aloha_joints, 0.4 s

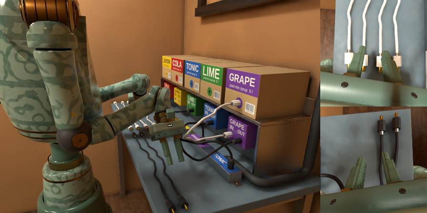R joints 2 1 -18 109 21 -142 142, 347 -260 891, 8 -53 -84, -99 -17 1, 31. L joints 3 1 -19 109 23 -143 144, 350 253 894, 9 53 -84, 98 -18 -1, 31. Torso joints 439. Base. Camera 109 -842 1253, 29 91 -28, 95 -31 -1
[0.045, 0.018, -0.337, 1.904, 0.397, -2.501, 2.513, 0.28, 0.032, 0.011, -0.316, 1.904, 0.368, -2.480, 2.486, 0.28, 0.439, 0.000, 0.000, 0.000]

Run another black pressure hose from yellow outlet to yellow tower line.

[0.042, 0.024, -0.333, 1.907, 0.402, -2.497, 2.510, 0.28, 0.032, 0.005, -0.319, 1.905, 0.363, -2.485, 2.489, 0.28, 0.439, 0.011, -0.061, 0.001]
